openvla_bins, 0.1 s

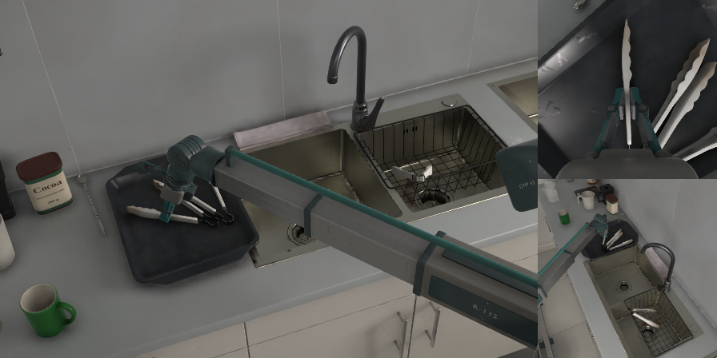R -259 88 1716, -32 63 70, 24 -67 71, 9. Camera 1398, -6 -74 -67

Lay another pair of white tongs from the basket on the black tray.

128 128 128 128 128 128 64
